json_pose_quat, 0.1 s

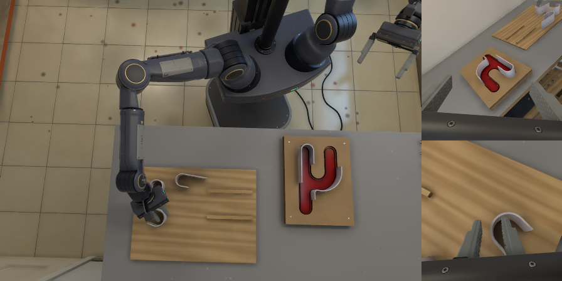R 496 -593 87, 55 12 -83, 22 -98 0, 27. L 283 199 316, 62 -67 -41, -78 -47 -42, 110. Base. Camera 503 -416 1181, -18 6 -98, 31 95 0
{"right": {"position": [0.496, -0.593, 0.087], "rotation": [0.033, -0.950, -0.105, -0.292], "gripper": 0.027}, "left": {"position": [0.283, 0.199, 0.316], "rotation": [0.095, 0.668, -0.508, 0.535], "gripper": 0.110}, "base": [0.000, 0.000, 0.000]}

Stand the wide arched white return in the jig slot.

{"right": {"position": [0.495, -0.592, 0.082]}, "left": {"rotation": [0.094, 0.668, -0.509, 0.535]}}
